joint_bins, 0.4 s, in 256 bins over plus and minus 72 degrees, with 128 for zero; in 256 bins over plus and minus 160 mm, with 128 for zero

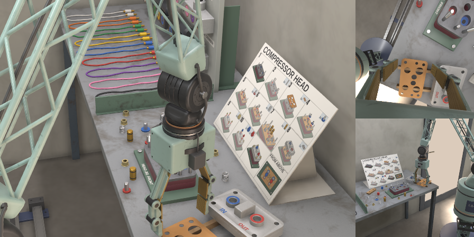R joints 99 31 137 0 12 -78, -49 -508 56, 0 0 -100, -35 -94 0, 122. Torso joints 99. Base. Camera -591 392 930, 45 -74 -50, -84 -54 3

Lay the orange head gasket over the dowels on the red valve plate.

128 131 129 128 124 128 176 128 128 128 128
